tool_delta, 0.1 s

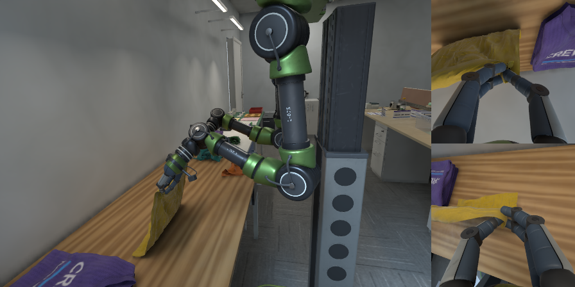R -147 359 1108, -64 76 -13, 1 18 98, 0, tips 0 -4 145, 12 4 147, -12 3 146. L -208 376 784, -50 84 20, -49 -9 -87, 0, tips 0 7 144, 12 -4 147, -12 -5 144. Base. Camera 1411, -2 27 96, 100 6 0

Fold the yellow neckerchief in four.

R522495465501508503500t500523486i500480490m500482490 L481499473497493499500t500480489i500518490m500512494 B500500500
